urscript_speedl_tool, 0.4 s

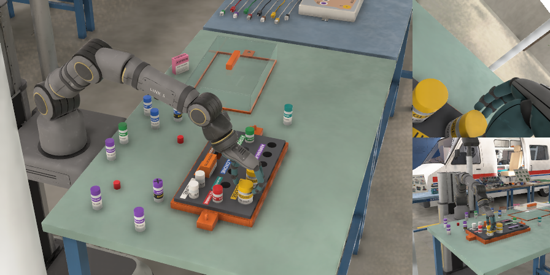R 89 1043 1280, 0 100 1, 87 0 -50, 41, tips 14 11 105, 18 65 106, 3 65 105. Camera 1120, 0 58 82, 100 1 0

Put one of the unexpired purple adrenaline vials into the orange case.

speedl(in_tool([-0.117, -0.115, -0.059, 0.00, 0.00, 0.00]), a=5)
rq_move(113)
set_thumb([-0.001, 0.004, 0.000])
set_index([0.000, 0.000, 0.000])
set_middle([0.000, 0.000, 0.000])
